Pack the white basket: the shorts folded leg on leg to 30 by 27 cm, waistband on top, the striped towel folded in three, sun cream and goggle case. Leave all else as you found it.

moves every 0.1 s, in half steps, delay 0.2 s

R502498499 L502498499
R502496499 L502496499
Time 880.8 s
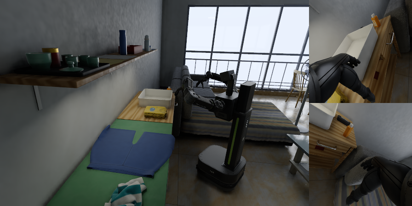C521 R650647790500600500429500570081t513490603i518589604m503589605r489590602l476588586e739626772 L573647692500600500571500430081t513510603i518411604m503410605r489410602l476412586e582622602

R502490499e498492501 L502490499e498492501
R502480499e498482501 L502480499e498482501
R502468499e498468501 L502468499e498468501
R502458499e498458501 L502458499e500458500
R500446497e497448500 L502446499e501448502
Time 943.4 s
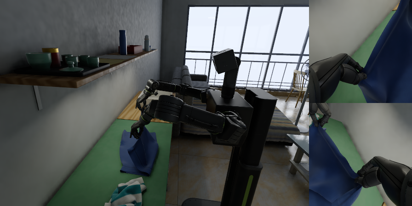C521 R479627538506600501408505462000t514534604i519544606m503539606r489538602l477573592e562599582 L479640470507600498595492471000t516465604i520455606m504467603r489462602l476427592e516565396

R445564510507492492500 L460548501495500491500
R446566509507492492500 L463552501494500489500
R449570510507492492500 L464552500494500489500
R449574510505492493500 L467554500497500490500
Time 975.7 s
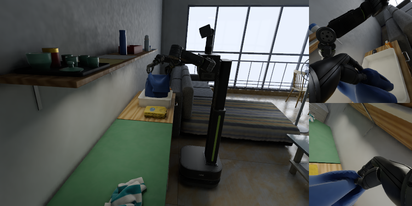C521 R489587695480597486419476446000t513530604i518544606m502542605r489538602l476539592e571562763 L539587687491598519544521412000t515466604i517453606m501455604r489460602l477459592e542526586

B500468500
B500472500
B501477500
B501482500
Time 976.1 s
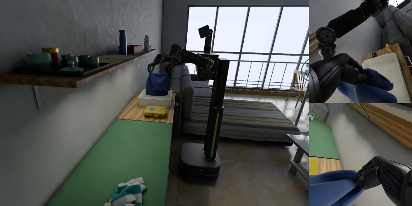C521 R491587711480597486419476446000t513530604i518544606m502542605r489538602l476539592e573562778 L541587702491598519544521412000t515466604i517453606m501455604r489460602l477459592e544526601

B500487500
B500491500
hold
hold
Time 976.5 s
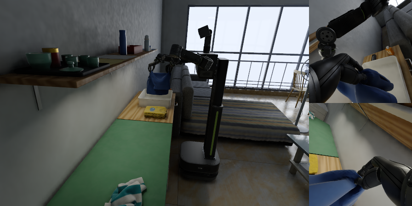C521 R492587718480597486419476446000t513530604i518544606m502542605r489538602l476539592e574562786 L542587710491598519544521412000t515466604i517453606m501455604r489460602l477459592e545526609

hold
hold
hold
hold
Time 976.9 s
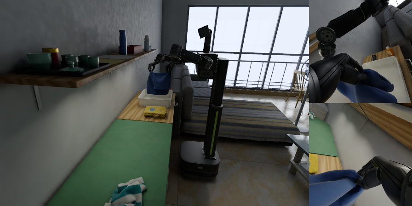C521 R492587719480597486419476446000t513530604i518544606m502542605r489538602l476539592e574562787 L542587710491598519544521412000t515466604i517453606m501455604r489460602l477459592e545526610

hold
hold
hold
hold
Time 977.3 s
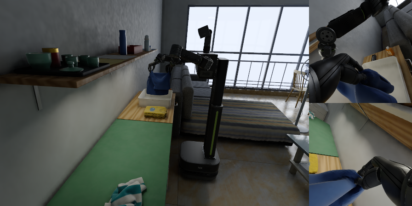C521 R492587719480597486419476446000t513530604i518544606m502542605r489538602l476539592e575562787 L542587711491598519544521412000t515466604i517453606m501455604r489460602l477459592e545526610

hold
hold
hold
hold
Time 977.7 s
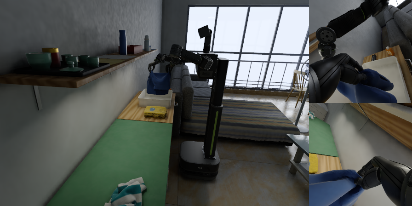C521 R492587719480597486419476446000t513530604i518544606m502542605r489538602l476539592e575562787 L542587710491598519544521412000t515466604i517453606m501455604r489460602l477459592e545526610

hold
hold
hold
hold
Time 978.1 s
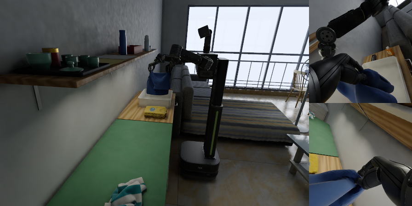C521 R492587719480597486419476446000t513530604i518544606m502542605r489538602l476539592e575562787 L542587710491598519544521412000t515466604i517453606m501455604r489460602l477459592e545526610

hold
hold
hold
hold
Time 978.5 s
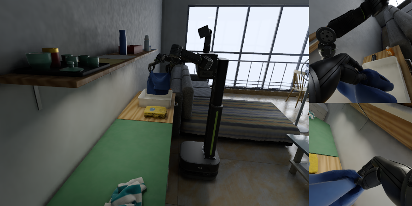C521 R492587719480597486419476446000t513530604i518544606m502542605r489538602l476539592e575562787 L542587710491598519544521412000t515466604i517453606m501455604r489460602l477459592e545526610

hold
hold
hold
hold
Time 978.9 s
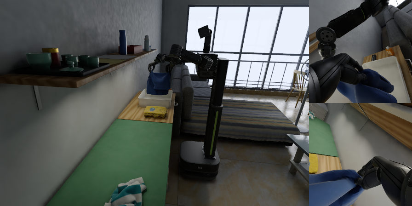C521 R492587719480597486419476446000t513530604i518544606m502542605r489538602l476539592e575562787 L542587710491598519544521412000t515466604i517453606m501455604r489460602l477459592e545526610

hold
hold
hold
hold
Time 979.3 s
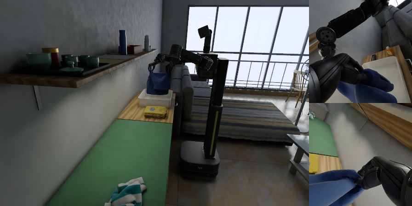C521 R492587719480597486419476446000t513530604i518544606m502542605r489538602l476539592e575562787 L542587710491598519544521412000t515466604i517453606m501455604r489460602l477459592e545526610

hold
hold
hold
hold
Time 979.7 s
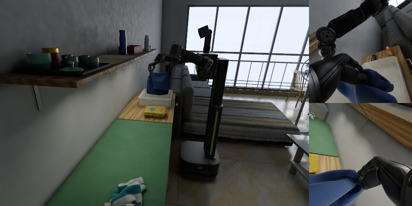C521 R492587719480597486419476446000t513530604i518544606m502542605r489538602l476539592e575562787 L542587710491598519544521412000t515466604i517453606m501455604r489460602l477459592e545526610

hold
hold
hold
hold
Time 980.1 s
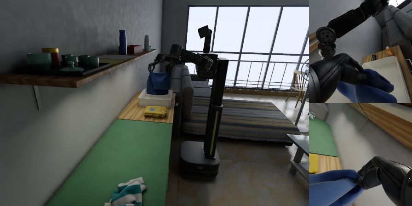C521 R492587719480597486419476446000t513530604i518544606m502542605r489538602l476539592e575562787 L542587710491598519544521412000t515466604i517453606m501455604r489460602l477459592e545526610

hold
hold
hold
hold
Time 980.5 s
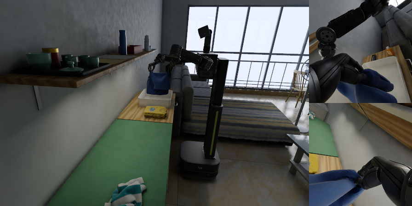C521 R492587719480597486419476446000t513530604i518544606m502542605r489538602l476539592e575562787 L542587710491598519544521412000t515466604i517453606m501455604r489460602l477459592e545526610

hold
hold
hold
hold
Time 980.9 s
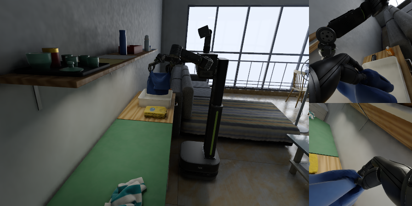C521 R492587719480597486419476446000t513530604i518544606m502542605r489538602l476539592e575562787 L542587710491598519544521412000t515466604i517453606m501455604r489460602l477459592e545526610

hold
R498500491500502500500 L498500491
R492502481497504500500 L492504481497502502500
R482506464495506497500 L483508465495504504500
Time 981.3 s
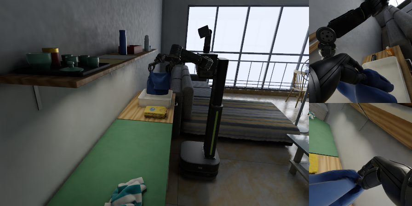C521 R492587719480597486419476446000t513530604i518544606m502542605r489538602l476539592e575562787 L542587710491598519544521412000t515466604i517453606m501455604r489460602l477459592e545526610

R473510450492508496500 L473510450492504506500
R465514439492510496500 L467514439491504507500
R465514436492512496500 L466514438492504509500
R471512444492510496500 L472512445493504508500
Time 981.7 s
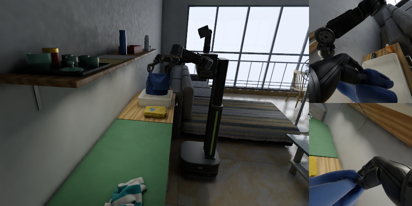C521 R489589714481597484417476450000t513530604i518544606m502542605r489538602l476539592e572563783 L539589705489598516542519411000t515466604i517453606m501455604r489460602l477459592e546526607

R479508458493508498500 L481508459495504507500e516492472
R489504476 L490504475
R496500488
hold
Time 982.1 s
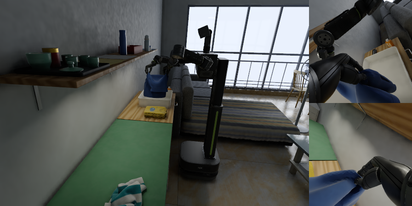C521 R484591706483597482414476455000t513531604i518544606m502542605r489538602l476539592e566565776 L534590698486598514539518410000t515466604i517453606m501455604r489460602l477459592e549526600

hold
hold
R503502500 L503504500
R503514500e499512498 L503514500e498516504
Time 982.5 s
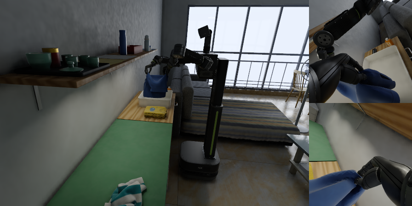C521 R483591705483597481414476456000t513531604i518544606m502542605r489538602l476539592e565565774 L533591696485598513539518410000t515466604i517453606m501455604r489460602l477459592e550525599

R503530500e499530498 L503532500e498534504
R503550500e499548498 L503552500e497552502
R503562500e499558498 L503564500e495564504
R503564500e500562497 L503564500e497564502
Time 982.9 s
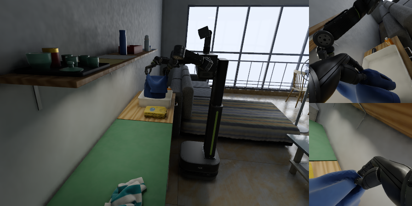C521 R483594705482597481414476456000t513531604i518544606m502542605r489538602l476539592e566567774 L533594696485598513539518410000t515466604i517453606m501455604r489460602l477459592e550527599

R503560500e499560498 L503560500e497562502
R503556500e498558497 L504558499e498558501
R503554500e498556497 L504556499e498556501
R503550500e498554497 L504550499e501552502
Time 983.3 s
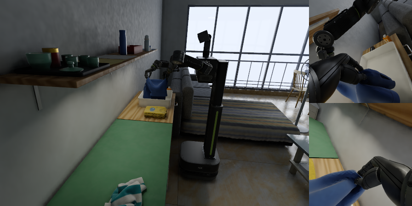C521 R483604705483597481414476456000t513531604i518544606m502542605r489538602l476539592e566576774 L533604696485598513539518410000t515466604i517453606m501455604r489460602l477459592e550537599

R503536500e498546497 L503536500e504540502
hold
hold
L504500499
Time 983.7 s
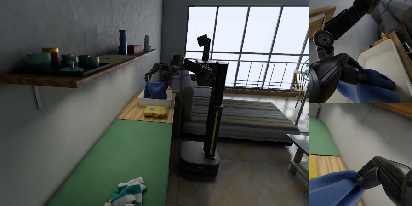C521 R483611705483597481414476456000t513530604i518544606m502542605r489538602l476539592e566584774 L533611696485598513539518410000t515466604i517453606m501455604r489460602l477459592e550545599

hold
hold
hold
hold
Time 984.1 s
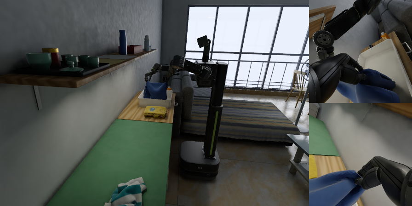C521 R483612705482597481414476456000t513531604i518544606m502542605r489538602l476539592e566586774 L533612696485598513539518410000t515466604i517453606m501455604r489460602l477459592e550546599

hold
hold
hold
hold
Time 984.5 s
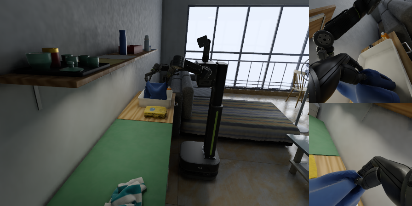C521 R483612705482597481414476456000t513531604i518544606m502542605r489538602l476539592e566586774 L533612696485598513539518410000t515466604i517453606m501455604r489460602l477459592e550546599

hold
hold
hold
hold
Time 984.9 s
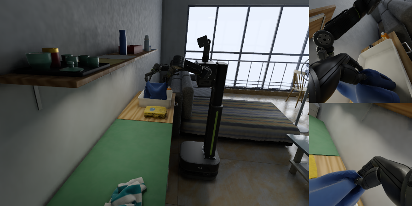C521 R483612705482597481414476456000t513531604i518544606m502542605r489538602l476539592e566586774 L533612696485598513539518410000t515466604i517453606m501455604r489460602l477459592e550546599

hold
hold
hold
hold
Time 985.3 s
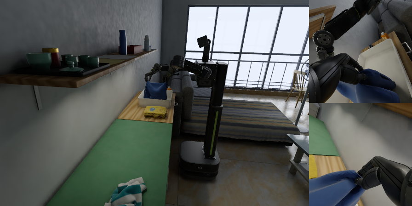C521 R483612705482597481414476456000t513531604i518544606m502542605r489538602l476539592e566586774 L533612696485598513539518410000t515466604i517453606m501455604r489460602l477459592e550546599

hold
R503506500 L504506502
R504514505 L504516505
R504526512502502499500 L504526512497502500500
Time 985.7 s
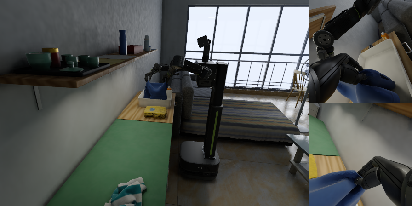C521 R483612705482597481414476456000t513531604i518544606m502542605r489538602l476539592e566586774 L533612696485598513539518410000t515466604i517453606m501455604r489460602l477459592e550546599

R505530522 L505530522
R506532533502506496500 L507532535496504498500
R509532547503510495500 L510532548493506498500
R511534553503512495500 L512534554493508498500
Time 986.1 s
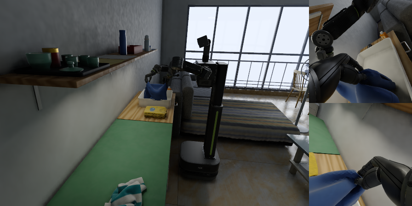C521 R483616707483597482413476456000t513531604i518544606m502542605r489538602l476539592e566587775 L533616698486598512538517409000t515466604i517453606m501455604r489460602l477459592e548548601

R510534555503510495500 L512534557493508498500
R512534554503510495500 L513536556
R511536553503508495500 L512536554496506498500
R510536551503508495500 L512538551496504498500e482518565
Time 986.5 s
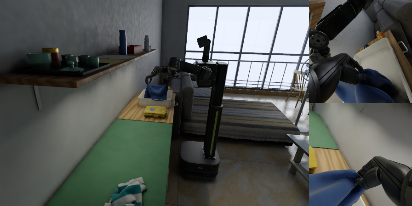C521 R484621714485597484411479460000t513530604i518544606m502542605r489538602l476539592e569589779 L534621705487599509535513407000t515466604i517453606m501455604r489460602l477459592e544551610

R510538551502508496500 L511538550496504498500e485520565
R510540548502508496500 L511538550497504500500
R510540548502508496500 L510540548497506500500
R510540545502508496500 L510542548
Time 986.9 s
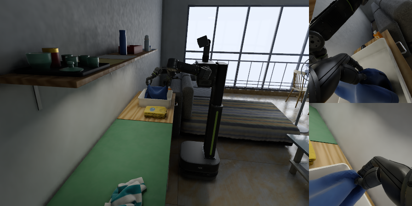C521 R486628723487598486408483464000t513530604i518544606m502543605r489538602l476539592e573591782 L536628714489599507533510406000t515466604i517453606m501455604r489460602l477459592e541554620

R510542545 L510542545497504500500
R509544544500506497500e517508515 L510544545497504500500
R509544544500506497500 L510544545
R507544545502508496500 L509544544498504501500
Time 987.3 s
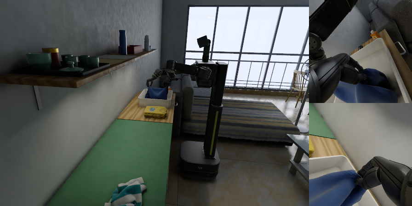C521 R487634730488598487407485468000t513530604i518543606m502543605r489538602l476539592e576594785 L537634722489599505531508405000t515466604i517453606m501455604r489460602l477459592e539559629

R509544544502508496500 L511546543
R509546544502508496500 L511546543498504501500
R509546544500508497500 L511546543499504498500
R509546544500508497500 L509546544499504498500
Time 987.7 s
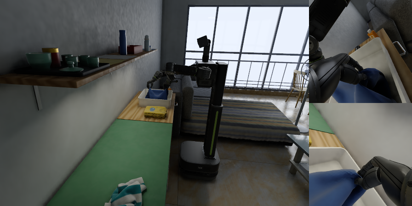C521 R488642737490599488405487471000t513530604i518543606m502543605r489538602l476539592e579595788 L538642729489599504529507405000t515466604i517453606m501455604r489460602l477459592e539565637

R509544544502508496500e508512504 L509544544499504498500e507550545
R509542544502508496500 L509544544497504500500e509554544
R509542544502510496500 L509542544497504500500e511558543
R509542544502512496500 L509542544497506500500e513560543
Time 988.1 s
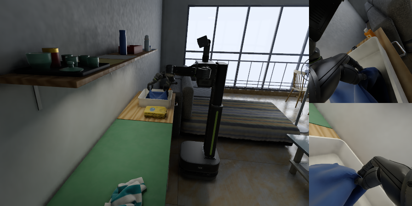C521 R489648744491599488404488475000t513530604i518543606m502543605r489538602l476539592e582597789 L539648735490599503527506404000t515466604i517453606m501455604r489460602l477459592e539571645

R509542544503512495500 L510542545496506498500e517564540
R509542544505514493500 L509542547498506497500e519562541
R509542544506514495500 L510542545498506497500e522564538
R508540542506514495500 L509540544498508497500e525564539
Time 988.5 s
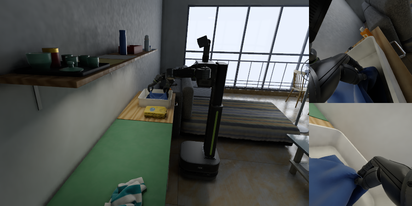C521 R490656752493599490402491481000t512530604i518543606m502543605r489538602l476539592e583599790 L540656744491600501524503403000t515466604i517453606m501455604r489460602l477459592e541580652

R507536538506514495500 L508536539498508497500e526560533
R508530532506512495500 L508530532498506497500e525552529
R506522523503510495500t507543470 L506522523499504496500e520540522
R504512515 L506514513e514526514
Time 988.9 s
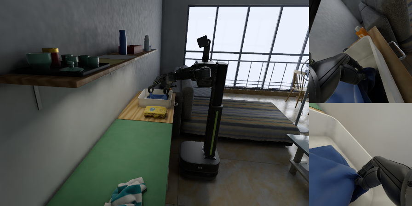C521 R492662759496600493401495488000t512530604i518543606m502543606r489538602l476539592e585601790 L542662751494600499521500402000t515466604i517453606m501456604r489460602l477459592e545589658

L504506505e506514508
hold
hold
R502496499501500502500
